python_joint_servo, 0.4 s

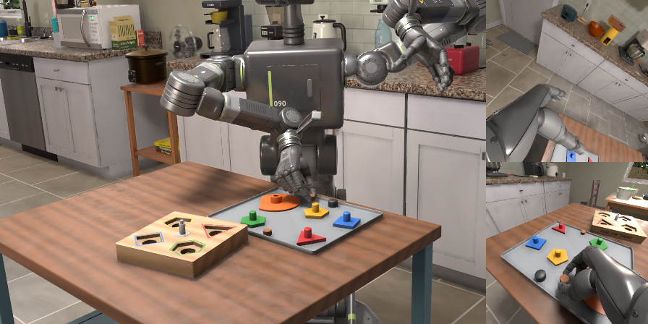R joints 97 10 -116 128 -151 88 -19, 381 61 30, 21 48 -85, 93 -36 3, 8, tips 15 29 125, 16 59 126, 7 44 65, -10 40 58, -21 40 52. L joints 19 116 21 138 84 -80 166, 394 333 340, 79 -30 -53, -11 -93 36, 96, tips 15 12 123, 21 -106 124, 4 -106 125, -13 -107 122, -28 -104 102. Torso joints 239. Base. Camera 1944 170 595, -94 -17 -29, -16 99 -6
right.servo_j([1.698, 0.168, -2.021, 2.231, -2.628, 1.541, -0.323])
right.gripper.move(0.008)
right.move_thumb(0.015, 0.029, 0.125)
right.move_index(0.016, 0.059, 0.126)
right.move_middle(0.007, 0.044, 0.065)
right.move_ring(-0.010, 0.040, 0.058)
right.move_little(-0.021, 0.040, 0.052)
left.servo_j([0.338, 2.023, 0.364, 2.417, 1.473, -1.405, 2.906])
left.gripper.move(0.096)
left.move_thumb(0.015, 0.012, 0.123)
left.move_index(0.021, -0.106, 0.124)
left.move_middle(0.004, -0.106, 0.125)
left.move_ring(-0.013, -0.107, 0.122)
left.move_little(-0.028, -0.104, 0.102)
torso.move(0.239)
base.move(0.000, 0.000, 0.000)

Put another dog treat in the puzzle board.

right.servo_j([1.850, 0.325, -1.923, 2.285, -2.463, 1.476, -0.430])
right.gripper.move(0.000)
right.move_thumb(0.016, 0.034, 0.124)
right.move_index(0.016, 0.056, 0.125)
right.move_middle(0.007, 0.044, 0.068)
right.move_ring(-0.010, 0.041, 0.061)
right.move_little(-0.021, 0.041, 0.054)
left.servo_j([0.333, 2.024, 0.363, 2.419, 1.468, -1.402, 2.910])
torso.move(0.240)
